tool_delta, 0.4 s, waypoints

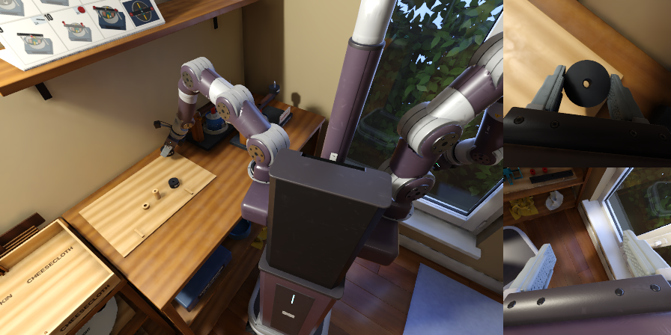R 566 596 629, -14 73 67, 72 -38 58, 94. L -410 773 887, -57 81 10, 15 -1 99, 58. Base. Camera 848, -1 71 70, 100 2 0

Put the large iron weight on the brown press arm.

R499500500500500500500 L499556358483500524490 B500500500
